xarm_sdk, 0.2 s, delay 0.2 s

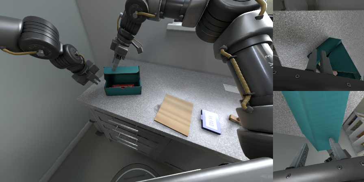R 588 44 188, 6 47 -88, -100 1 -7, 56. L 574 155 101, 43 -20 -88, 56 -71 43, 10. Base. Head -8 44. Camera 131 -11 424, 71 -10 -70, -14 -99 0
right.set_servo_cartesian([587.8, 43.9, 188.0, -175.6, 28.1, -88.6])
right.set_gripper_position(435)
left.set_servo_cartesian([574.0, 154.9, 100.7, 154.0, -11.1, 43.8])
left.set_gripper_position(79)
base.move(0.0, 0.0, 0.0)
head.move(-8.1, 44.1)

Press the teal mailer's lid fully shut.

right.set_servo_cartesian([588.3, 43.6, 187.3, -175.5, 28.0, -88.5])
right.set_gripper_position(434)
left.set_servo_cartesian([605.5, 164.5, 99.1, 159.5, 23.0, 61.3])
left.set_gripper_position(56)
